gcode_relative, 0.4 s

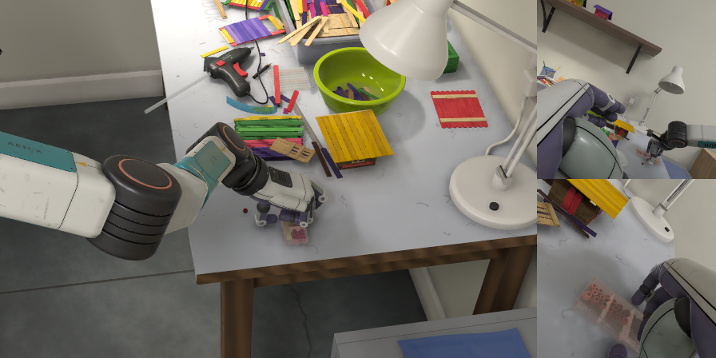R 603 -432 2, 8 -9 -99, 69 -72 11, 25, tips 16 17 106, 16 79 105, 6 36 87, -9 32 78, -18 32 70. L 393 64 221, -12 -96 -25, -92 20 -33, 93, tips 15 10 122, 21 -103 119, 4 -105 123, -13 -106 119, -28 -102 98. Camera -284 -943 1097, 60 38 -70, 57 -82 4

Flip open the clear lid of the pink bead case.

T1 G91 G1 X-0.7 Y1.3 Z-1.1 A0.4 B0.0 C0.0 S20.7
T1 M100 (thumb) 0.8 5.1 -2.4
T1 M100 (index) 0.0 -3.6 0.0
T2 G91 G1 X-0.6 Y-0.2 Z0.6 A0.0 B0.0 C0.1 S93.1
